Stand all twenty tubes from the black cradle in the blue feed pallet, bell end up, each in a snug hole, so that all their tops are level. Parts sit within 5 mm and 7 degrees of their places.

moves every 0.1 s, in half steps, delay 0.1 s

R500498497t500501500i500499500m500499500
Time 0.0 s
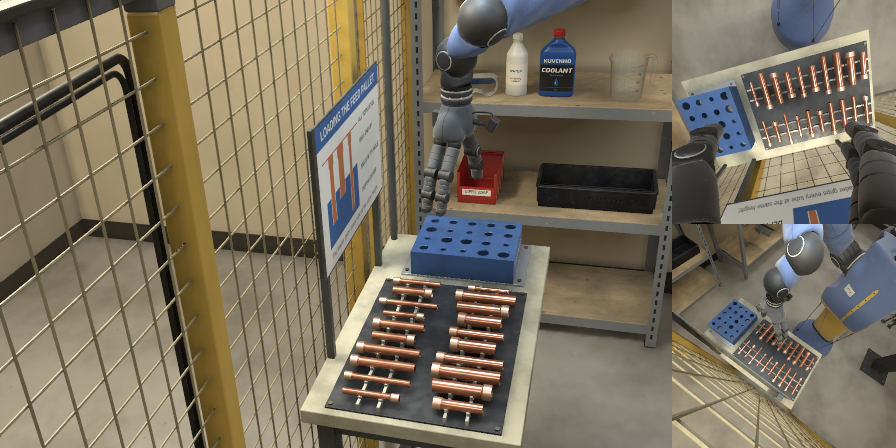C527 R548661604500600499441500419152t500408677i515590678m485590678e654553634

R501498496500494500500t500509500i500491500m500491500
R501498496500484500500t500512500i500488500m500488500
R501496496500476500500t500511500i500489500m500489500
R500496497503470500500t500509499i500490499m500490499
R500496497503470500500t500507499i500489499m500489499
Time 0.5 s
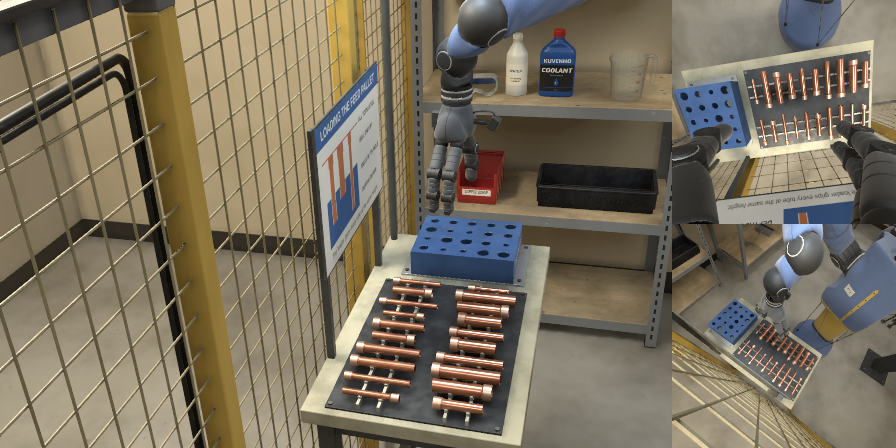C527 R549661604500600499452499412134t500421677i515577679m485577679e654552633

R500498494500476500500t500506500i500489500m500489500
R501498496500484500500t500506500i500488500m500488500
R501498499t500507500i500488500m500488500
Rt500508500i500488500m500488500e499498496
Rt500508500i500488500m500488500
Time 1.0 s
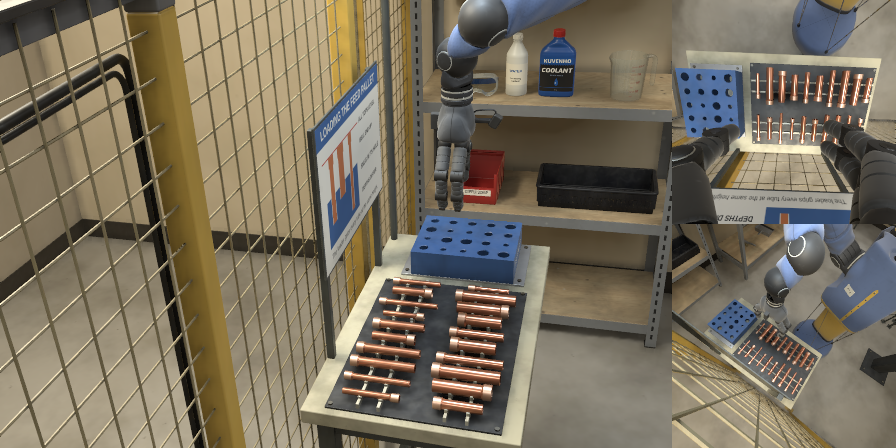C527 R549661604500600500467500406106t500431677i515560678m485560678e654551632

Rt500509500i500488500m500488500
Rt500509500i500488500m500488500
Rt500509500i500488500m500488500
Rt500509500i500488500m500488500
R500496494t500510500i500488500m500488500
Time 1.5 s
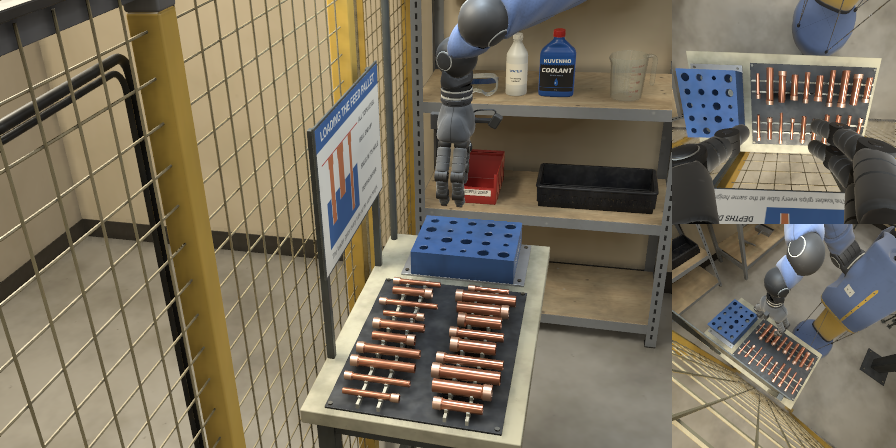C527 R549661604500600500467500406076t500444677i515542678m485542678e654551631

Rt500511500i500488500m500488500
Rt500512500i500489500m500489500
Rt500512500i500495500m500495500
Rt500512500i500495500m500495500
Rt500512500
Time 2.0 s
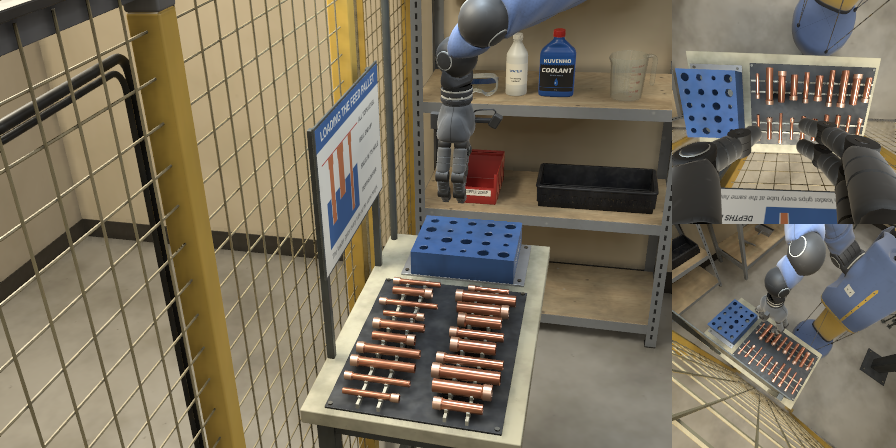C527 R548661604500600500467500406045t500461677i515528678m485528678e654551631

R501496496t500503499i500497499m500497499
R501490496t500510497i500490498m500490498e499496504
R501482496t500502500i500499500m500499500e499488504
R500472497t500511498i500494499m500494499e497478503
R500464497t500500501i500505501m500505501e497470503
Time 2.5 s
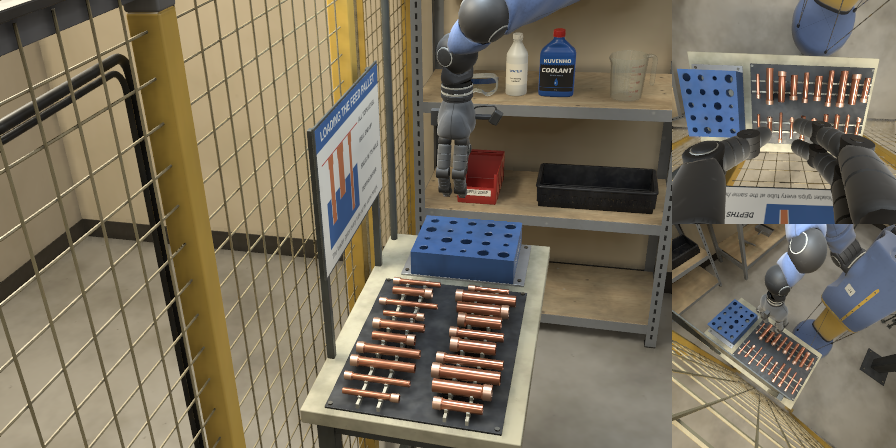C527 R549659604500600500467500406027t500472675i515521677m485521677e654549631

R500452497t500500501e499462501
R501444496e500458500
R501448496e500458500
R500454497e497460503
R500458497e496462504
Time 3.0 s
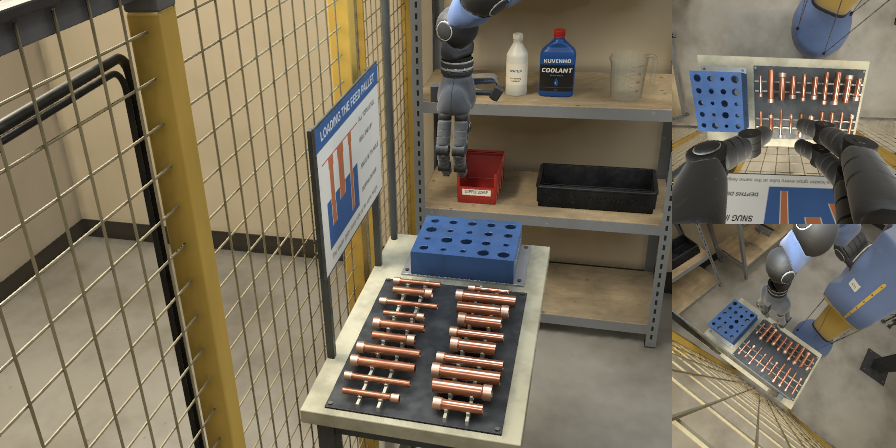C527 R549646604500600500467500406030t500473676i515525678m485525678e655538631

R500456497e499462504
R501454496e500462503
R501456496e499462504
R501456496e497460503
R500454497e497460503
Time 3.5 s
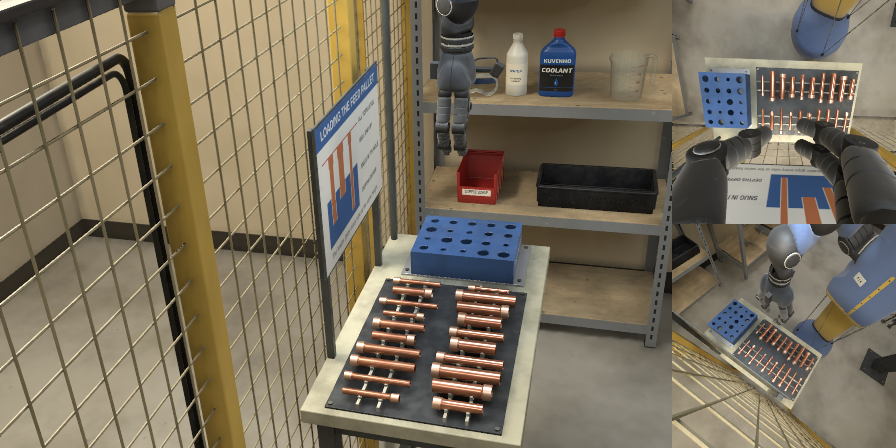C527 R549635604500600500467500406030t500473677i515525678m485525678e655527631

R500456497e497462503
R500454497e499462504
R501456496e499462504
R501456496e497462503
R501456496e497462503
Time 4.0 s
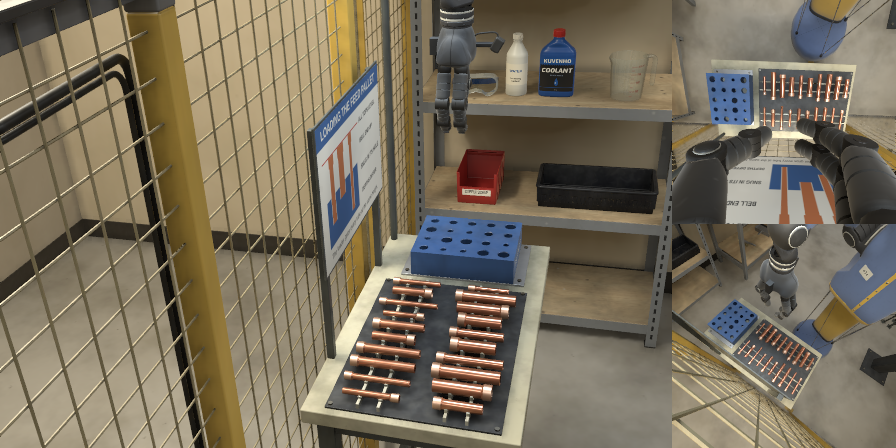C527 R549624604500600500467500406030t500473677i515525678m485525678e655516631

R499456496e497462503
R499456496e497462503
R501458496e499462504
R501456496e499462504
R501456496e499462504
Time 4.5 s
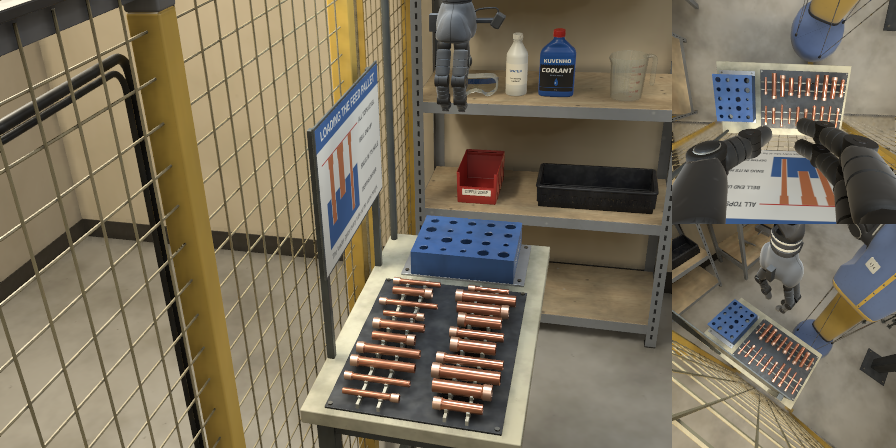C527 R549613604500600500467500406030t500473677i515525678m485525678e654505631

R501456496e499462504
R500460497e497464506
R500468497e496468507
R501480496e494480506
R501490496
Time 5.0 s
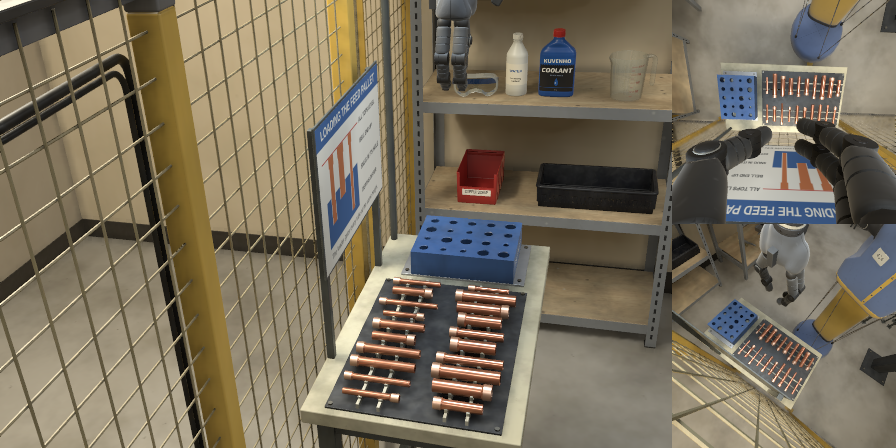C527 R549604604500600500467500406030t500473677i515525678m485525678e654494631

hold
hold
hold
hold
B499501500
B495507501
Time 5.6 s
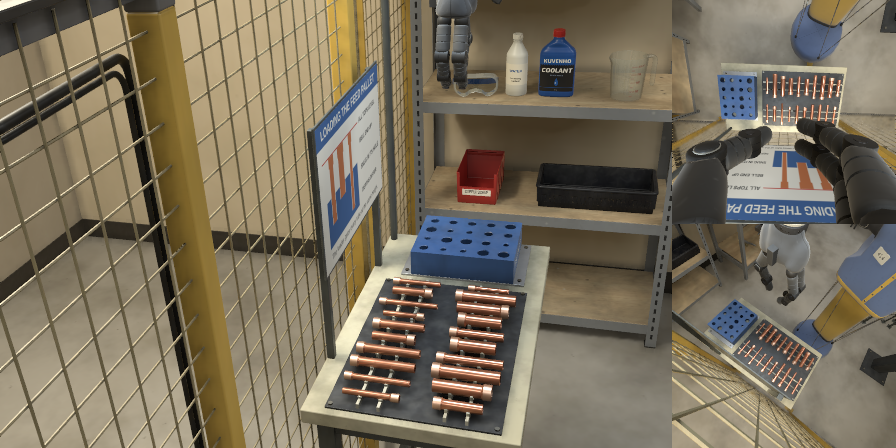C527 R549603604500600500467500406030t500473677i515525678m485525678e654493632

B487518503
B478531504
B472540505
B468544506
B468544507
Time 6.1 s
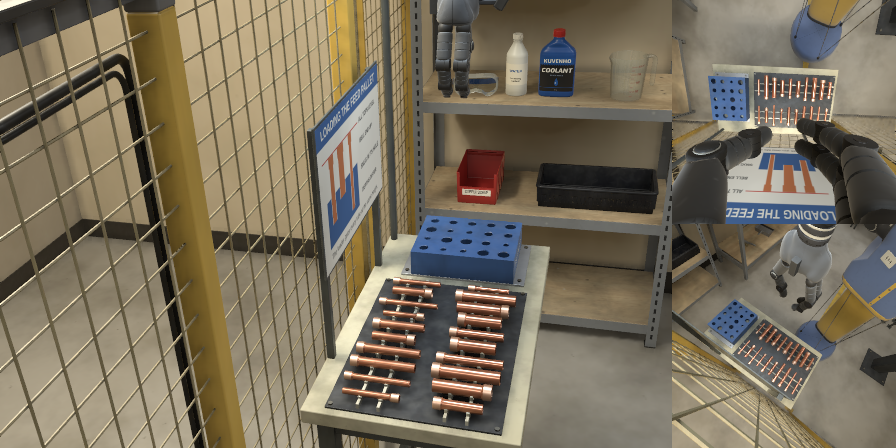C527 R547603588500600500468500405030t500473677i515525678m485525678e652492616

B472540506
B479530504
B487518503
hold
hold
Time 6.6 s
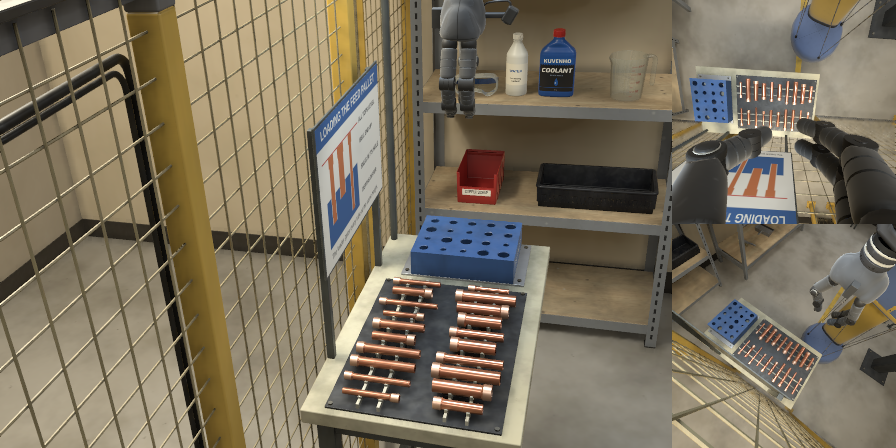C527 R545603563500600501470501405030t500473677i515525678m485525678e650493595

hold
hold
R501492483
hold
hold
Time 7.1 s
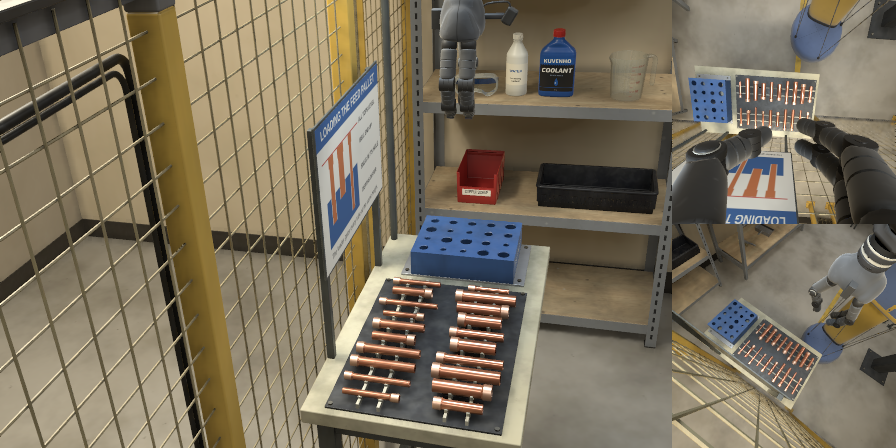C527 R545603564500600500470500405030t500473677i515525678m485525678e650493595

hold
hold
hold
R503500506
R502504520
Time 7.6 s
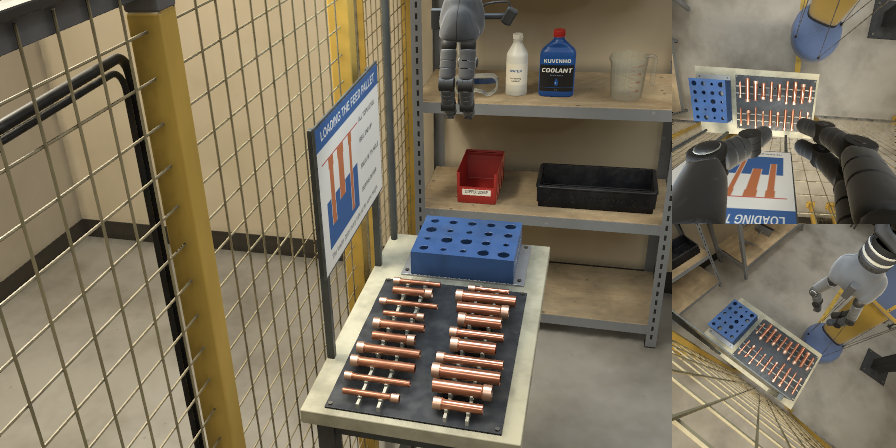C527 R545603564500600500470500405030t500473677i515525678m485525678e650493595

R504514545
R504522570
R506528592e514524530
R508530604e516524529
R508532607e513526529
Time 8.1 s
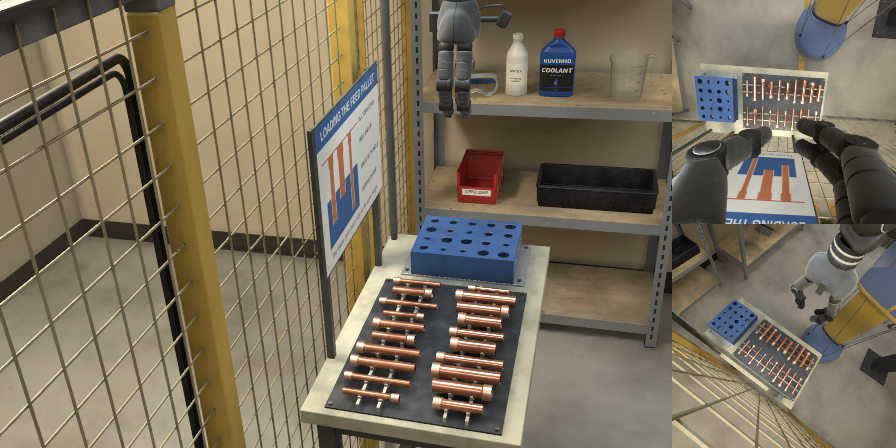C527 R546608579500600500470500405030t500473677i515526678m485526678e653497600

R506532605e509546543
R506532605e506558551
R508534607
R508534607
R506532605
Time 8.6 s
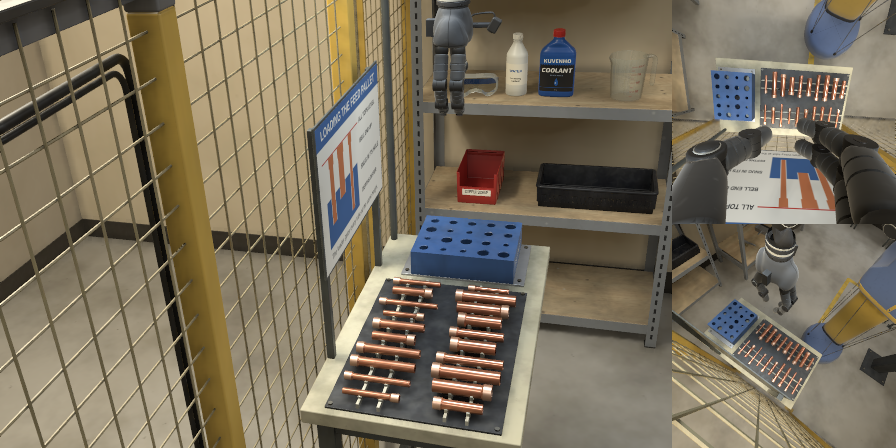C527 R547618608500600499470499405030t500473677i515526678m485526678e656508610

R506530605e491530519
R505530606e492542527
R505530606e488556535
R508534609503500500500
R508532607
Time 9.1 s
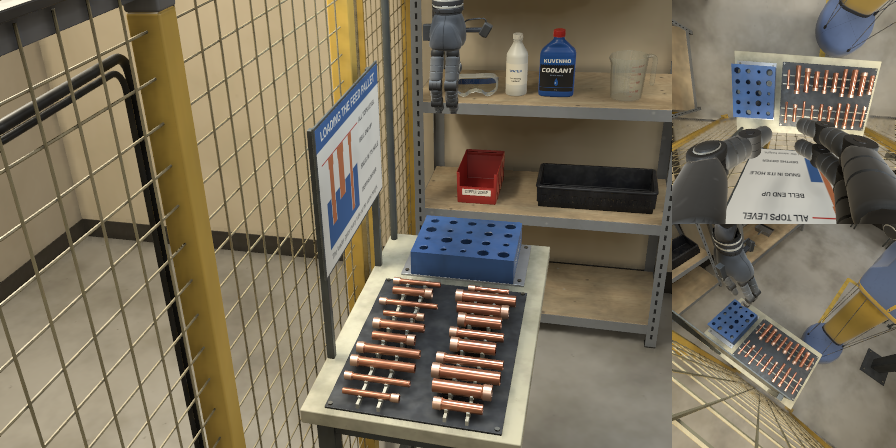C527 R548627637500600499470499405030t500473677i515526678m485526678e655518617

R506530605
R503524592
R503522578e475550520
R503514554e481544517
R504510534
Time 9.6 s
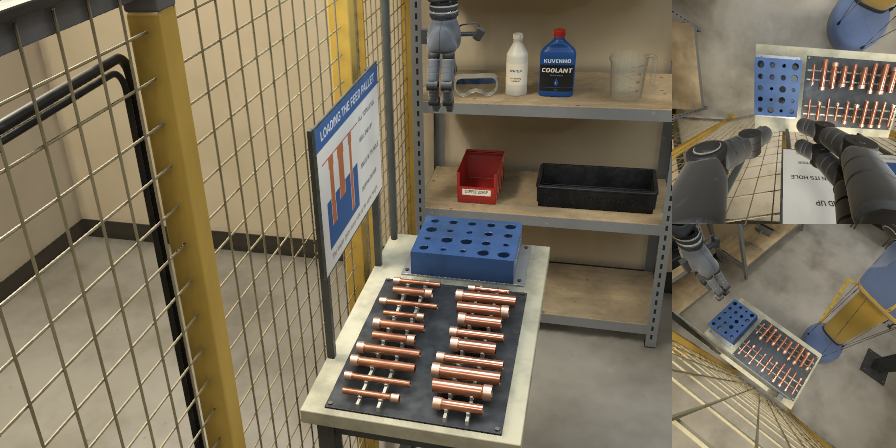C527 R550635664500600499470499405030t500473677i515526678m485526678e651527622

R501502513
hold
hold
hold
hold
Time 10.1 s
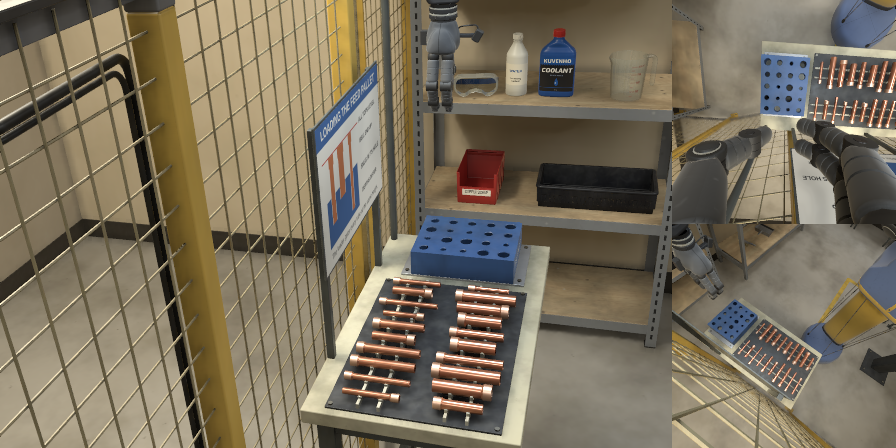C527 R550637669500600500470500405030t500473677i515526678m485526678e650530623

hold
R501500486t500502500i500499500m500499500
R499502472500498500500t500510497i500493498m500493498
R495508453500492500500t500503499i500497499m500497499
R492516434501484499500t500511496i500491497m500491497
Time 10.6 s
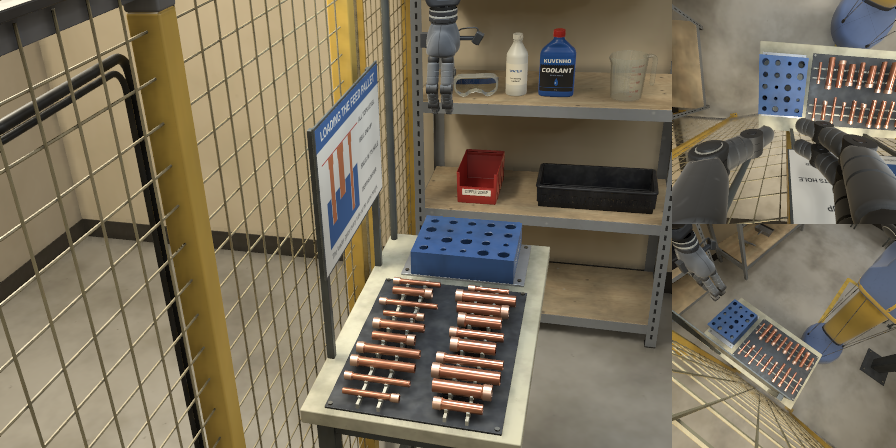C527 R550638666500600500471500404022t500478675i515522677m485522677e651530623

R490526417503472497500t500500501i500500501m500500501
R488532403503460497500t500507498i500495499m500495499e490498495
R485540389503448497500t500494503i500504502m500504502e487504498
R486544380503440494500e480520505
R486546378503432494500
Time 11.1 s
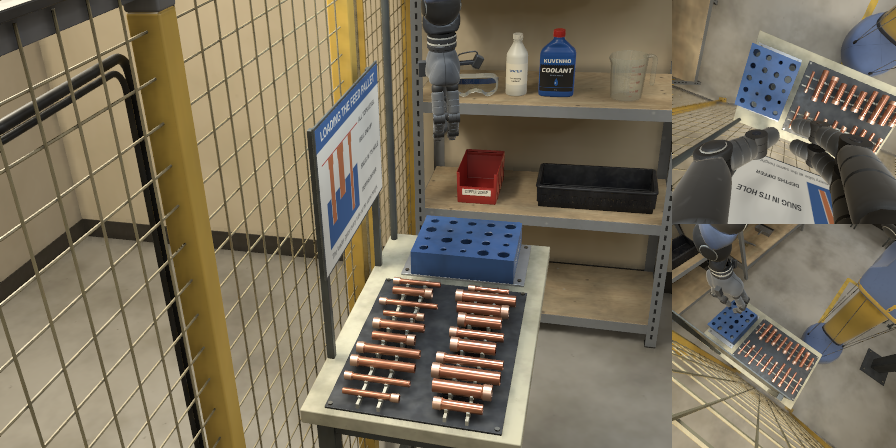C527 R547647642502600504505504400016t500481675i515520677m485520677e650529623

R483546377503430492500
R483548377503428492500
R483550375502426490500e443522487
R485548376501424489500e440526487
R486550378502424487500e425516474
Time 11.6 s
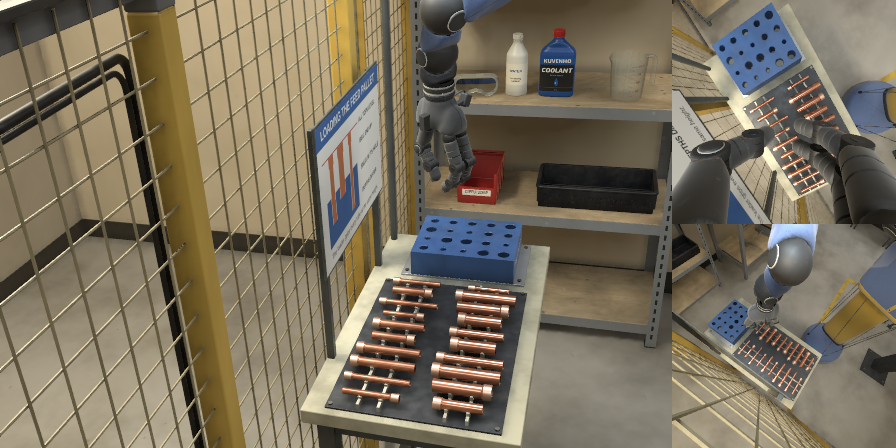C527 R542661611505599510566504425023t500477677i515522678m485522678e639531620

R485550379501422486500e416504461
R486552378501422486500e410506452
R486554378499422484500e406508445
R486554380501422483500e405516443
R484556382499420482500e406546456
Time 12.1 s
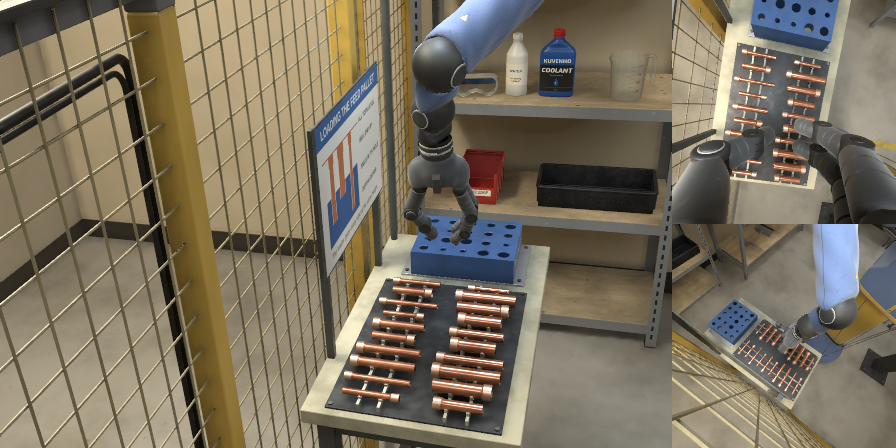C527 R539675579509598517599493487023t500477677i515522678m485522678e616532608

R487558382498420480500e406552450
R487560385497422479500e403540432
R487560385497422479500e401530415
R486564383497422479500
R487566388497424479500
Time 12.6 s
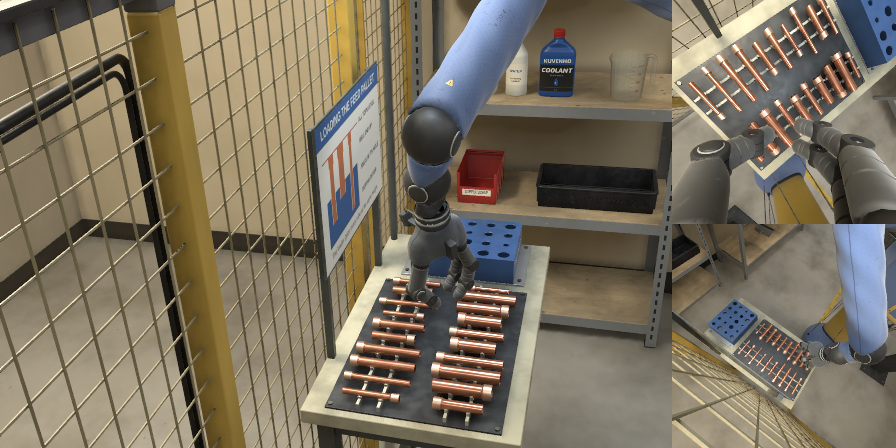C527 R535691549513596523579476556023t500477677i515522678m485522678e590541589

R491570395495426477500
R493570406495432477500
R495570426497444481500e436546415
R498566448498456486500e452548438
R503558470498472491500e471562480
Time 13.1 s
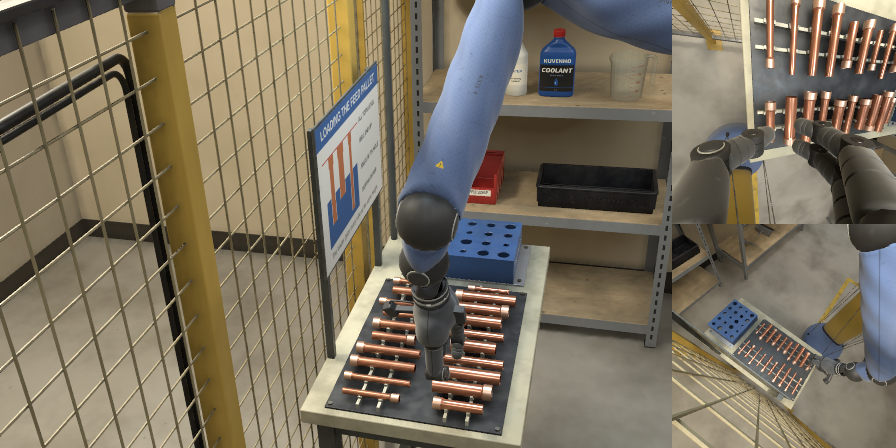C527 R533711526516594529528467590023t500477677i515522678m485522678e568552564

R508552490499486496500e487570512
R507540505499494499500e496556520
R508528506e499536514
R504512502
hold
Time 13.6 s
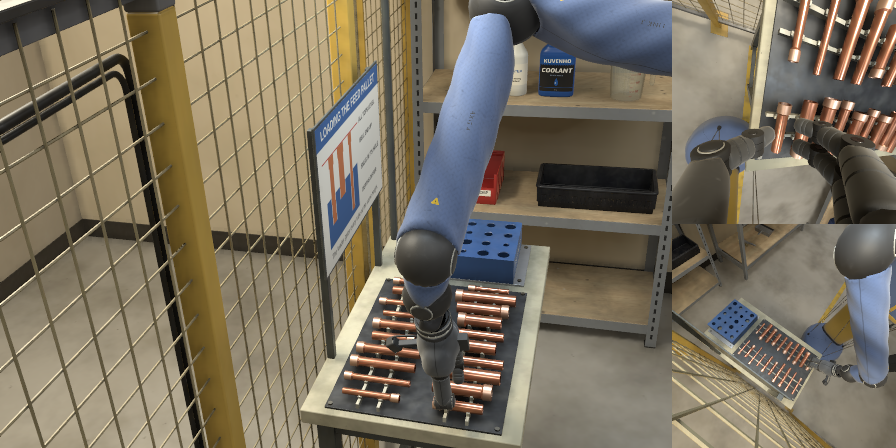C527 R534722525517594530517468593023t500477677i515522678m485522678e564565563

hold
hold
R503510500
R507524502501502501500
R508530503
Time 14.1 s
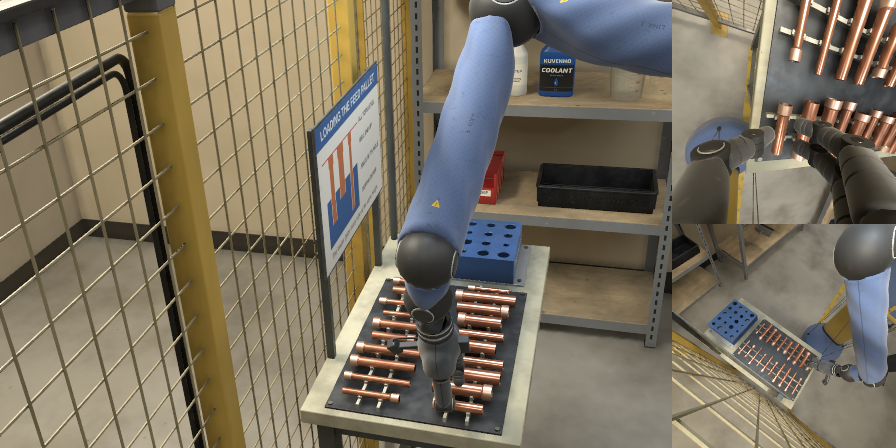C527 R534724525516594530517468593023t500477677i515522678m485522678e564566563

R507528505
R505524506
R505522506
R506516503
R504510502
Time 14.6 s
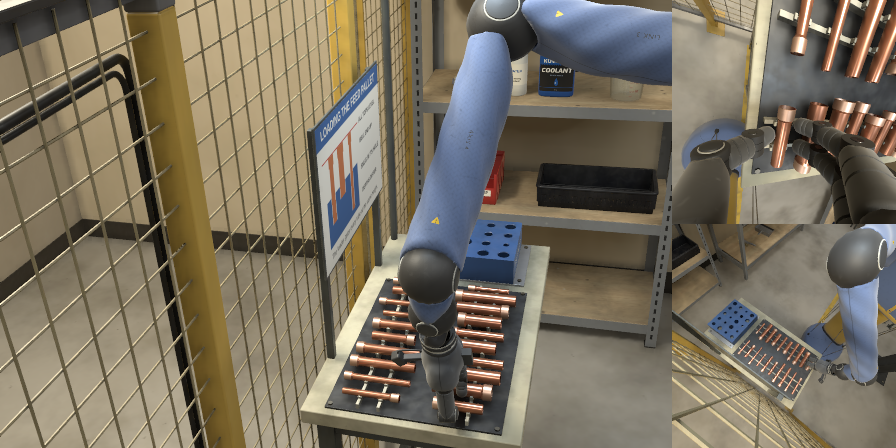C527 R536731527516594530518467593023t500477677i515522678m485522678e563572564

R501504499
hold
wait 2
Rt500505500i500496500m500496500
hold
Rt500505500i500495500m500495500
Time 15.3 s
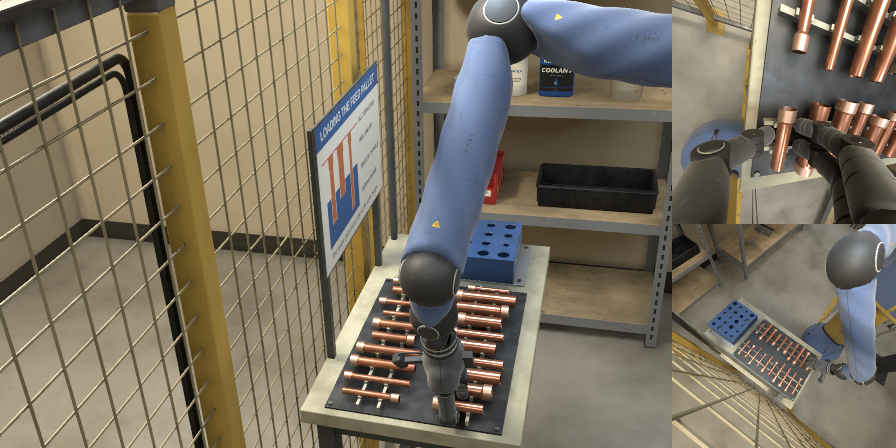C527 R536732527516594530518467593022t500477677i515522678m485522678e563574565

Rt500500499i500501500m500495500
Rt500500499m500495500
Ri500500499m500495500
Rt500505499i500496499m500498499
Rt500513496i500490497m500493497
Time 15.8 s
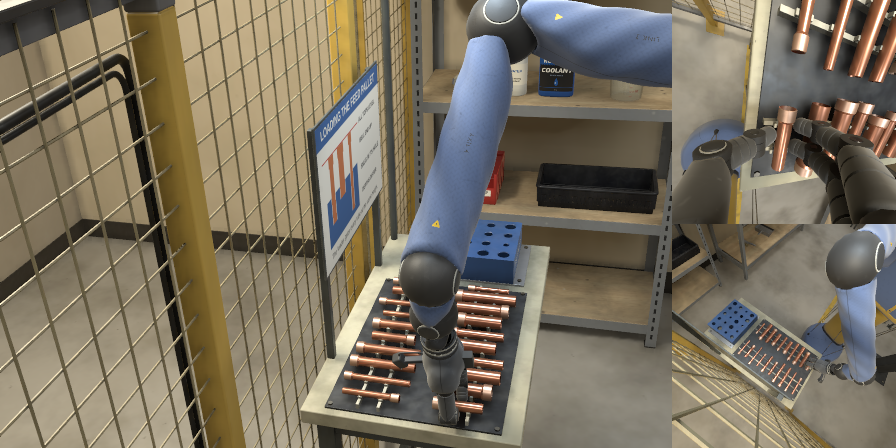C527 R536732527516594530518467593018t500479677i515521678m485516678e563574565

Rt500520492i500485495m500487494
Rt500521490i500484494m500485493
R500492497i500484494m500484493
R499478496t500520491
R497464494
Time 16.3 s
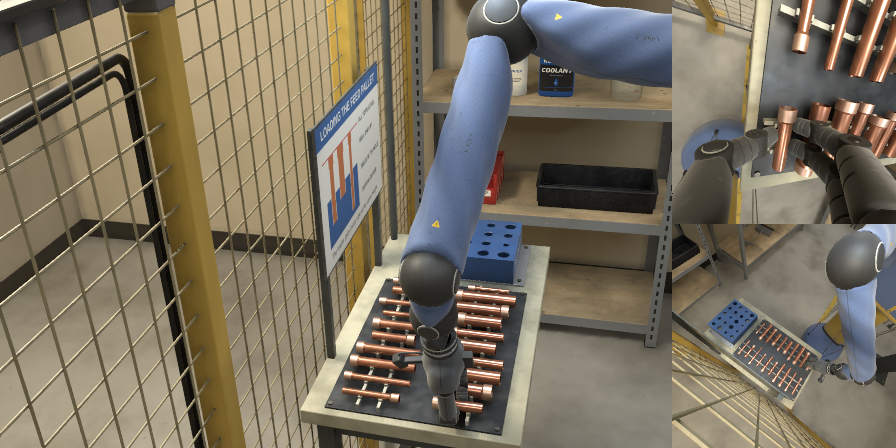C527 R536732527516594530518467593013t500482676i515519677m485516678e563573565

R496450490
R497446497500510506500
R498444513501524516500
R501450531499542525500
R502452547497560535500e562470589
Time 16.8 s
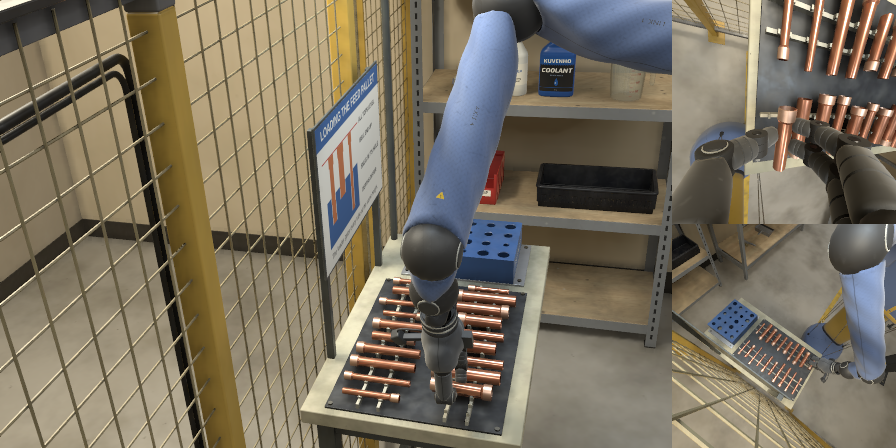C527 R535720527513595529527468591013t500482676i515519677m485516678e567565569

R504454561494574544500
R504458567489580545500
R505464568485580543500e602498618
R505470565483580540500e601492603
R504472564480578540500e609500599
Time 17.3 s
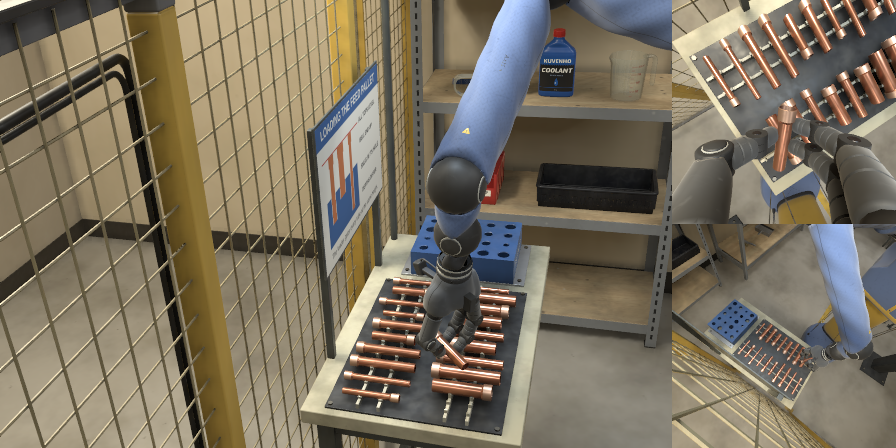C527 R535709543494598520584495554013t500482676i515519677m485516678e589559597

R504476564477576537500
R505478565471576534500
R507480564469574531500
R505482565466574531500e635544586
R504482564462572529500e641548578
